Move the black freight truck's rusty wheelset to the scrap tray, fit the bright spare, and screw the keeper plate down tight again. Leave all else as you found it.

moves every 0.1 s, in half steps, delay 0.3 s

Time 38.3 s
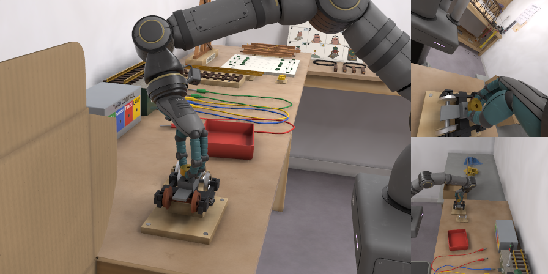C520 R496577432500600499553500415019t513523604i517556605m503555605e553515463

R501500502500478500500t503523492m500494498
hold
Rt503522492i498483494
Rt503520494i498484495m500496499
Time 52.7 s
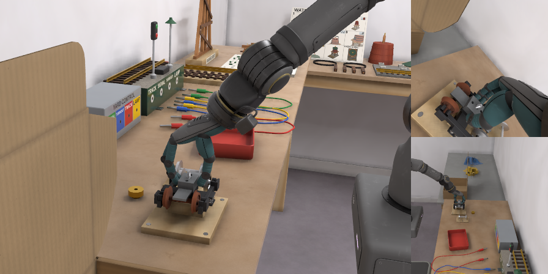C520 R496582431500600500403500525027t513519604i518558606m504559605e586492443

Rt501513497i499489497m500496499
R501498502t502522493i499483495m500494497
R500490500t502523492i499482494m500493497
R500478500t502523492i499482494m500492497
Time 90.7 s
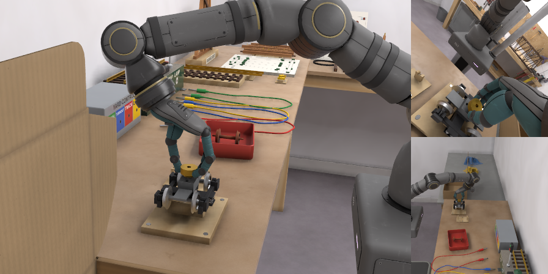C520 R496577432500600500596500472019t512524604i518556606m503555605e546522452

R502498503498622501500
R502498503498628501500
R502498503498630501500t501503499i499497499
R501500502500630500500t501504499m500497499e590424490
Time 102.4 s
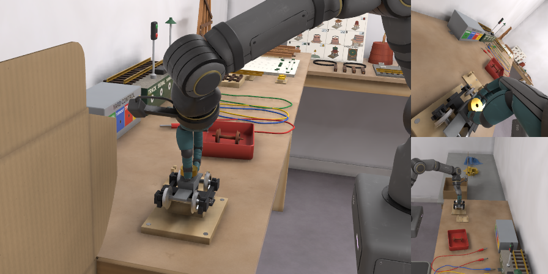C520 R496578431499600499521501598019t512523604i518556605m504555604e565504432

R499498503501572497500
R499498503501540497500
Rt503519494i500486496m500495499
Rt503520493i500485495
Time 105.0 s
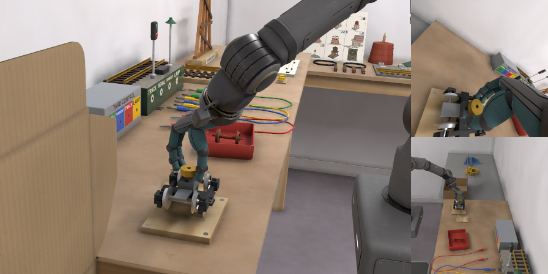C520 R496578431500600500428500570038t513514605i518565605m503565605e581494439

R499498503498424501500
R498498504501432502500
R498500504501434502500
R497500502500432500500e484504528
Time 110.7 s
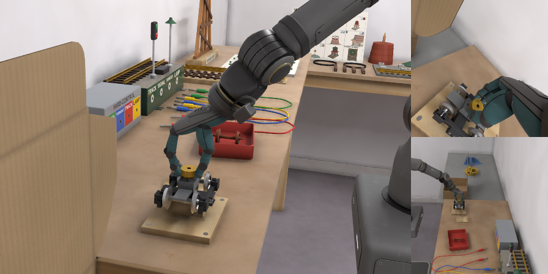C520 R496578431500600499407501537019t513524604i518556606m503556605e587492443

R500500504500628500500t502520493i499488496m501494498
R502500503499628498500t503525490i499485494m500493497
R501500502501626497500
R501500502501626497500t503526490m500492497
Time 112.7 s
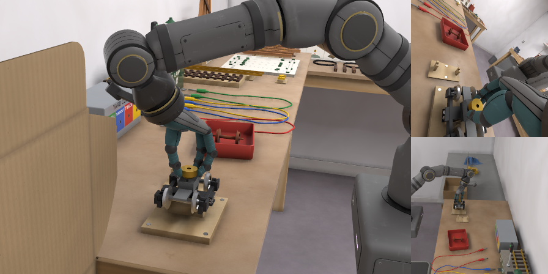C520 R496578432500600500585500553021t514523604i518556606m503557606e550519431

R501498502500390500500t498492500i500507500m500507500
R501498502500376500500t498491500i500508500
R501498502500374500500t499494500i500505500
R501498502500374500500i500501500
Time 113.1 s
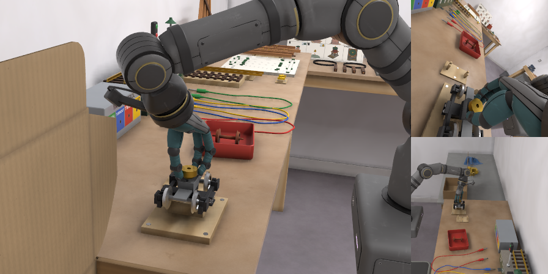C520 R496578431500600500561500579026t514521604i518559605m503559605e554514430

R500498500500374500500
R500498500500374500500
R501498502500374500500
R503498501500374500500
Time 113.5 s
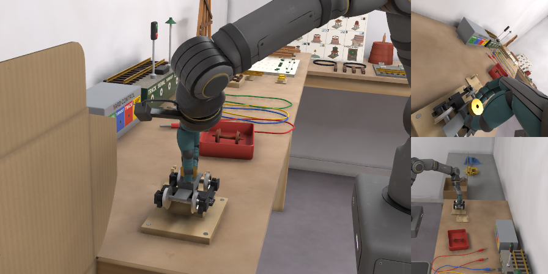C520 R496578431500600500490500599038t513514604i518565605m503564605e567502431

R503500501498378501500
R501500502498390501500
R501500502498402501500
R499498503500412500500
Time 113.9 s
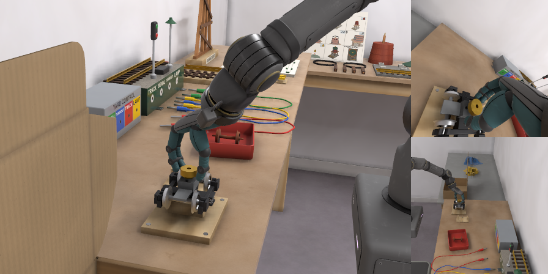C520 R496578431501600500430500572038t513514604i518564605m503564605e581494439

R499498503500422500500
R497498502501430502500
R498498504501436502500
R498500504500434500500e486502527
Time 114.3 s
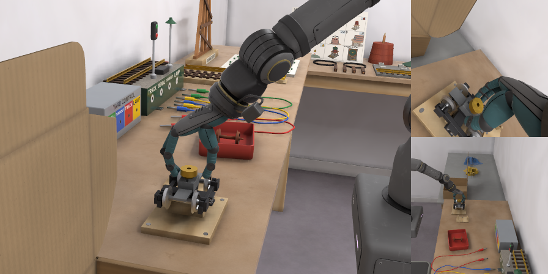C520 R497579431501600500401501517038t513514604i518564605m503564605e589492444

R498498501498426501500
R497498499498418501500
R497496499497406502500
R496498500498392501500
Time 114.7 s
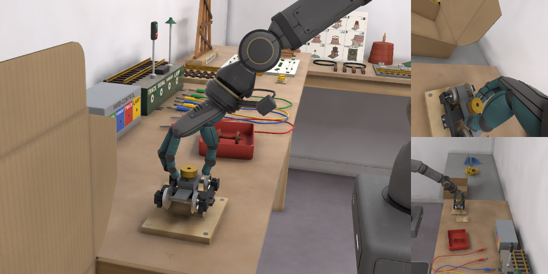C520 R497579432501600501404501472038t513514604i518564605m503564605e588492447

R497498502498380501500
R498498504498374501500
R500500504500374500500
R500500504500374500500
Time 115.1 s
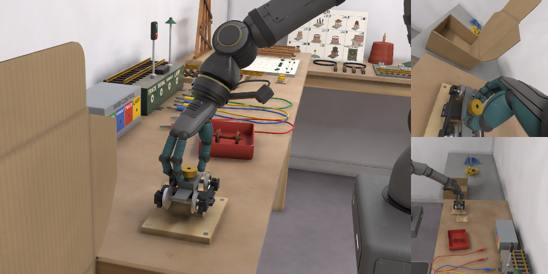C520 R496578431500600501428501430038t513514604i518564605m503564605e581494454

R501502502500374500500
R499500503499374498500
R501500502501376497500
R499500503502376499500
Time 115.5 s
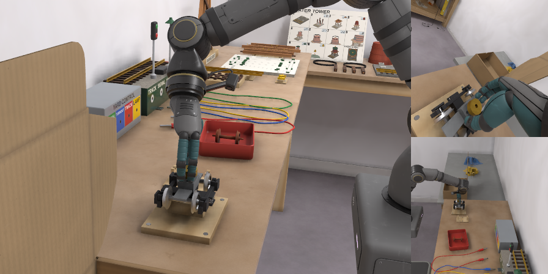C520 R496578431499600500496500400038t513514604i518564605m503564605e567503463

R500500500502384499500
R500498500500404500500
R502498499500432500500
R501498502500464500500
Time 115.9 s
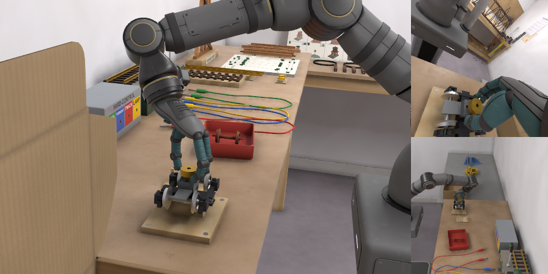C520 R496578432500600500566500425038t513514604i518564605m503564605e552516462

hold
hold
hold
Rt500503500i500498500m500498500
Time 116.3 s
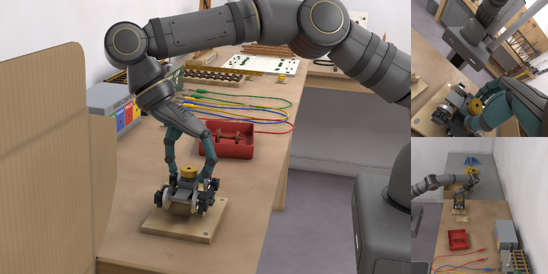C520 R496578432500600500593500464038t513514604i518564605m503564605e546523456

Rt500508500i500492500m500492500
Rt500505500i500497500m500498500
Rt502522495i499486497m500493498
R500498500500502500500t500502500i500499500m500496500
Ri500501500m500495500
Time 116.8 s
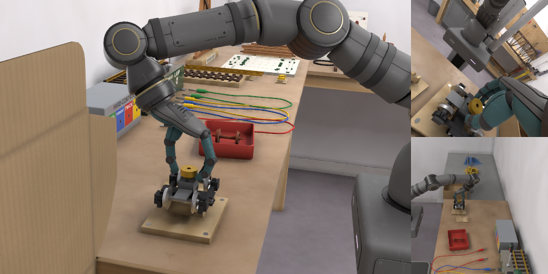C520 R496578432500600500593500464030t513518604i518560605m503560605e546523456

R500498500500506500500t500502499i500497499m501500500
R501500502500510500500t502525491i499483495m500494497
R501500502500528500500t504537482i499474490m500490495
R501500502500552500500m500489496
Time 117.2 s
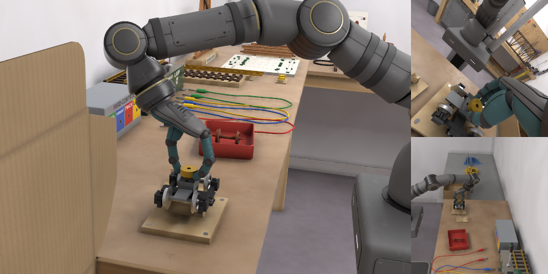C520 R496578431500600500593500463024t513521604i518559605m503557605e546523456

R500498500500584500500i499475490m501489496
R503498501500610500500t506537479i500472488m501489496
R503498501500628500500t507536481i498474489
R503498501498634501500t509530486i493481492m500493497
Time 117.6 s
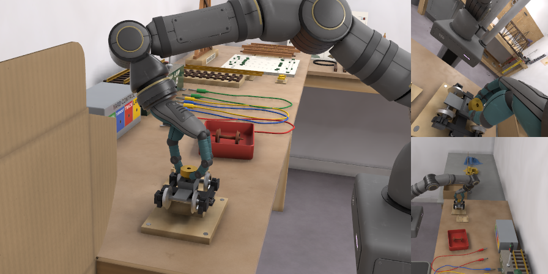C520 R496578432500600500584500445018t512525603i517557605m503555604e547521458

R500498500498636501500t511524490i497484494m500495498
R500498500500636500500t510521492i500487496m501498499
R503500501500636500500t509520493i499488496
R503500501500636500500t507520493m500499500
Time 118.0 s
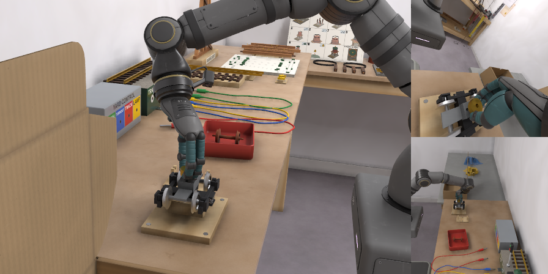C520 R496578432500600500524500403017t509525603i518556605m503554604e559510464

R502500499500634500500
R502500499500630500500i499486496m500498500
R502500499501610502500t507523491i499484495m500497499
R501500497501586502500t507525490i499482494m501496499
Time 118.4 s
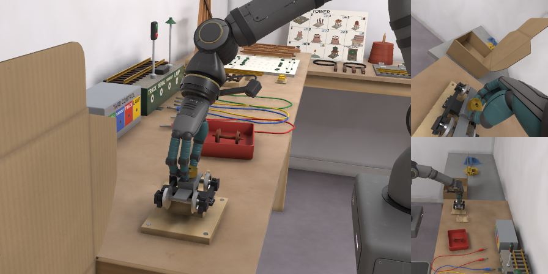C520 R496578432500600500453501412018t512524604i518557605m504554604e576497459

R501500497501568502500t507525489i499481493m500495498
R500500496500560500500
R500500496500560500500
R500500496500560500500
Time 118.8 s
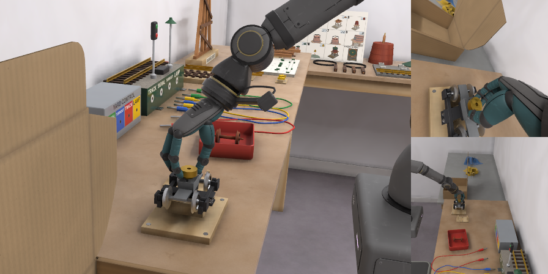C520 R496578432501600500406501467018t513525604i518557605m503554604e587492450

R498500497501562502500
R498500497503562501500e492502479
R496500498503570501500t506523491m501496499
R495500496503594501500
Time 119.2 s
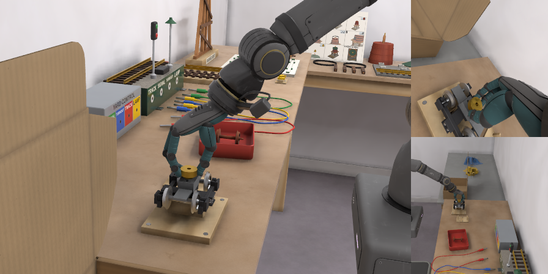C520 R497578432501600499400501503017t513526603i519557605m503554604e589491446

R495498499503616501500
R495498499504630500500t506522491i498482494m500497499
R495498499504634500500i498483494
R495500499503636498500t507522492i498484495m500498499
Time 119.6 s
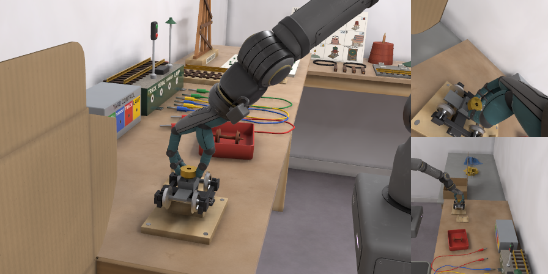C520 R497578432500600498413501549018t513525604i519557605m503554604e587492443

R496500500502636499500i499485495
R494500501502636499500
R494500501503634498500
R495500503503634498500
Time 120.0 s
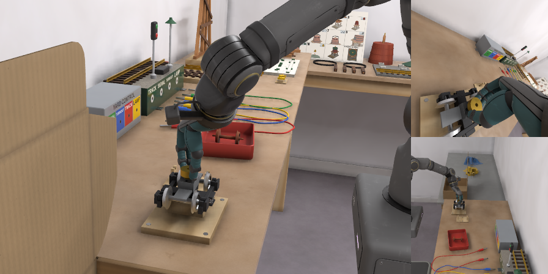C520 R497578431500600499466501594018t513524604i517557605m503554604e574498435

R495500503502626499500
R496500505502606499500t505523491i500483495
R499498505501578497500
R499498505501544497500t505524490i500482494m501497499
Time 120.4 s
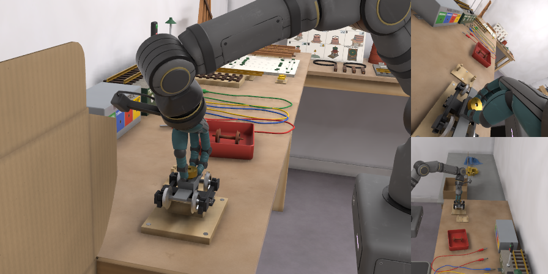C520 R496578431499600499545501589018t514525604i517557605m503554604e559509430

hold
hold
Rt506522491i498483494m500497499
R499500505
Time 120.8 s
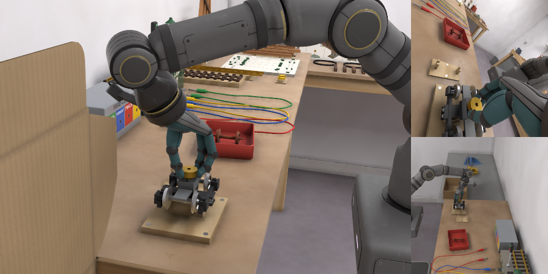C520 R496578431500600500584501554018t513525604i518557605m503554604e551518431

Rt504514496i499490497m500498500
R499500505502496499500t501502500i501498500m501500500
R499500505502486499500t500499500i501501500m500501500
R499500505502466499500t500499500i501501500m500502500
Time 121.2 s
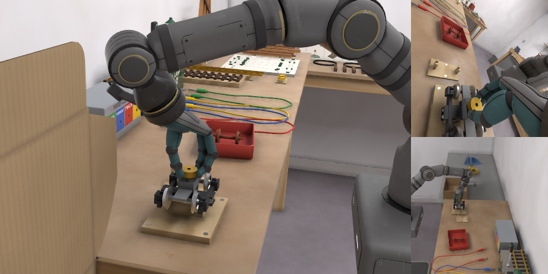C520 R496578431500600499585500553018t513525604i517557605m503554604e551518431

R499500503500440500500t500499500i501502500m500502500
R499498503500408500500t500498500i501502500m500503500
R500498500500386500500t500492500i500507500m501508500
R501498502502372499500t500491500i499505500m500509500
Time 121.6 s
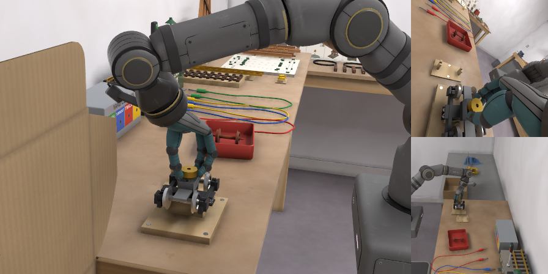C520 R496579431500600500581500559022t513522604i518559605m503556604e551517430

R503498501502368499500t500492500m500505501
R503498501500368500500t500497500
R503498501500370500500
R501498502500370500500t500501500
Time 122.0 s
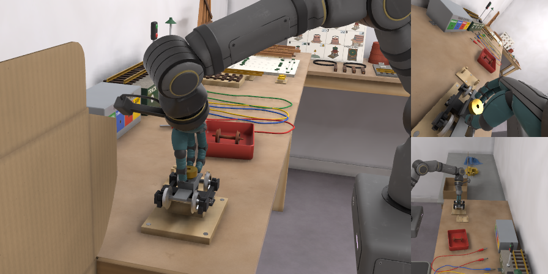C520 R496579431500600500523500597037t513515604i518564605m504564605e561508429

R501500502500370500500
R501500502500370500500
R503500501498376501500
R502498499498396501500
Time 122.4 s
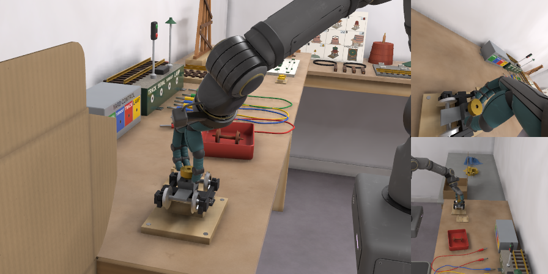C520 R496578432501600500447500585038t513513604i518564605m503564606e576497435

R500498500498414501500
R498498501498426501500
R498498504500432500500
R498500504501436502500
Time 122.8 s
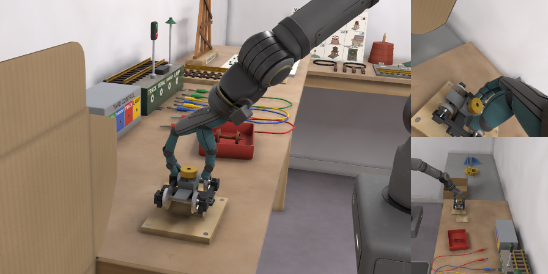C520 R497578431501600500405501530038t513514604i518564605m503564606e587492442

R498500504501436502500
R497500502500436500500e487504524
R498500501500428500500
R498498501498410501500e463512548
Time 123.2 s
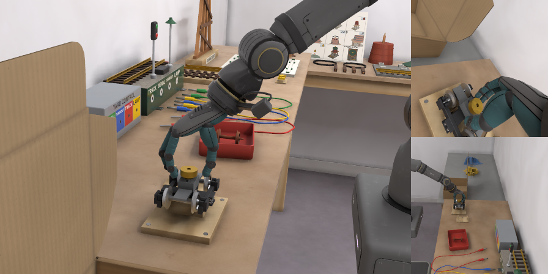C520 R497579431501600500401501490038t513514604i518564605m503564606e589491445

R497496499498390501500
R496496500497376502500
R497498502498370501500
R499500503498368501500
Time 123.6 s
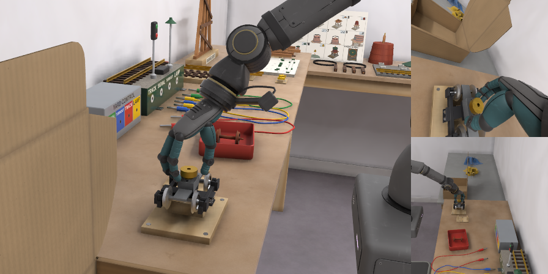C520 R497579432501600501416501446038t513514604i518564605m503564606e586492450

R500500504500368500500
R500500504499370498500
R499500503499370498500
R501500502499370498500
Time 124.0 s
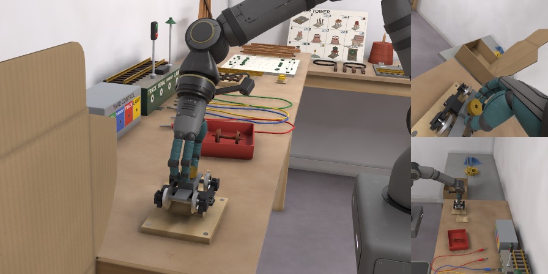C520 R496578431499600500478500403038t513514604i518564605m503564606e573499461

R501500502502370499500
R501500502502370499500
R500500500502376499500
R500498500502396499500
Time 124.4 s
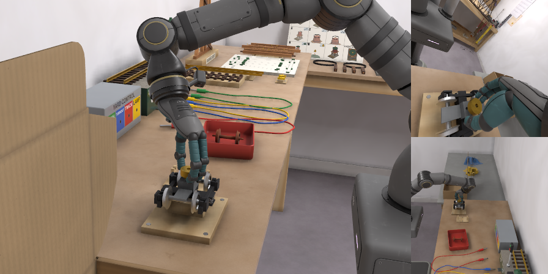C520 R496578432500600499554500416038t513514604i518564605m503564606e556512464

R500498500500424500500
R500498500500456500500
R500498500
hold
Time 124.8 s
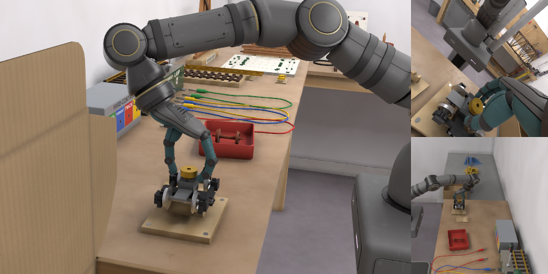C520 R496579432500600500594500465038t513514604i518564605m503564606e546524456

hold
Rt500501500i500499500m500498500
Rt500507500i500493500m500493500
R501500502500502500500t500512500i500489500m500489500
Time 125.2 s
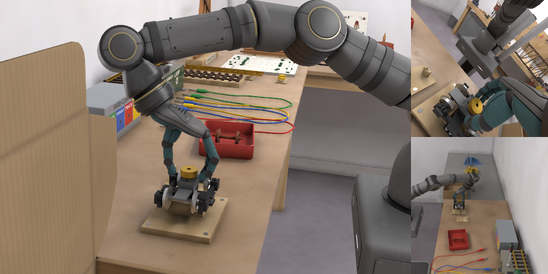C520 R496578431500600500599500484038t513514604i518564605m503564606e544525453

Rt501512498i500493499m500496499
Rt499500500i500499500m500498500
R501498502500502500500t500505499i500494499m500496499
R501498502500504500500t502523492i499482494m500490497
R501498502500510500500t505538481i499472488m501485494
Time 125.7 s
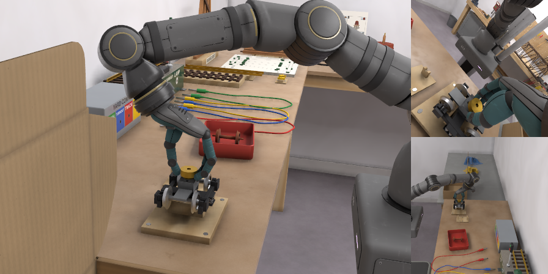C520 R496578431500600500599500483022t513522604i518558606m503556606e544525453

R499498503500528500500t506541476i498470486m501485493
R499498503500550500500i499470486
R501498502500580500500t506538479i500471487
R502498503500606500500t506535482i498474489m500487495
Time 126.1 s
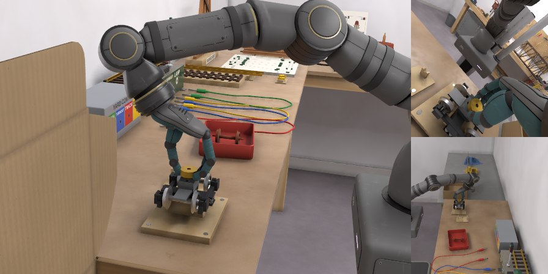C520 R496579431500600500598500480018t513524604i517556605m503554605e545525454

R501498502498622501500t507530486i498478491m500489495
R501498502500628500500t506524491i499482494m500491497
R500498500500630500500t505518494i500486496m501494498
R501498502500630500500t503515496i502489497m501496499
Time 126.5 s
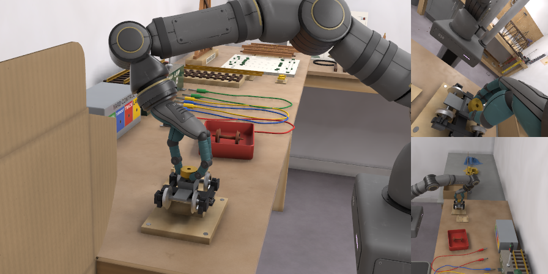C520 R496579432500600500582500442017t510524604i518555605m503554605e548520460

R501498502498630501500t502512497i501491498m501497499
R501500502500628500500t502510497i500492498m500498499
R501500502500628500500i499493498
R501500502500628500500t503514496i499491497m500496498
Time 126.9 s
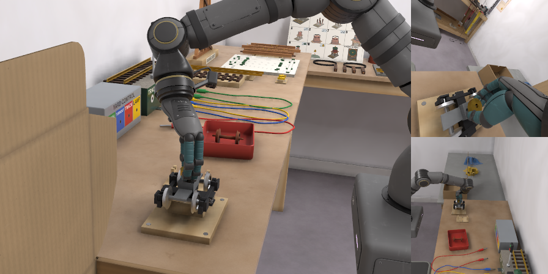C520 R496578431500600500518500402019t512523604i518556606m503553605e562507465

R501500502501624502500t504521494i499487496m500494498
R501500502501618502500t505527490i499482494m500492497
R503500501501602502500t505528489i499481493m500491497
R502498499500582500500t505526489m501492497
